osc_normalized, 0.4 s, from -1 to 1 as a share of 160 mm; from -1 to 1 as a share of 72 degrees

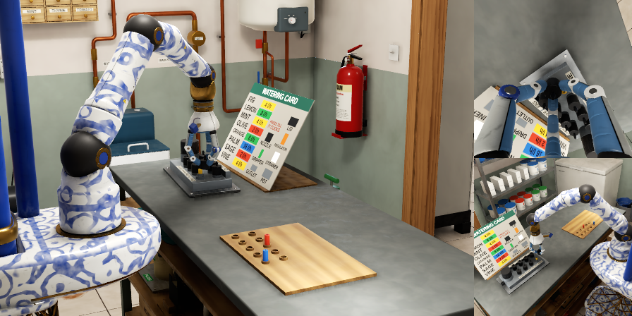R 468 321 105, 0 0 -100, -35 94 0, 23, tips 0 -19 146, 17 10 146, -17 10 146. Base. Camera -233 -1513 620, 39 89 -25, 91 -41 -2

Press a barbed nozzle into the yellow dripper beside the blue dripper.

[-0.017, 0.182, -0.024, 0.000, 0.000, 0.000, 0.89, 0.000, 0.000, 0.000, 0.000, 0.000, 0.000, 0.000, 0.000, 0.000, 0.000, 0.000, 0.000]
